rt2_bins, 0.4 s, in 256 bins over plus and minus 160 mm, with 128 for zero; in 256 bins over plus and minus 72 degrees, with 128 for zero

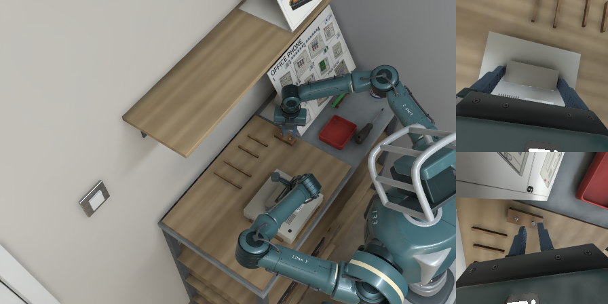R 566 -222 73, 1 -1 -100, -87 -49 -1, 24. L 448 26 73, 51 -1 -86, -2 -100 0, 110. Base. Camera -26 770 1639, 38 -42 -82, -81 -59 -8

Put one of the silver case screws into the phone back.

0 128 128 128 128 128 128 200 128 131 146 128 129 128 0 128 128 128
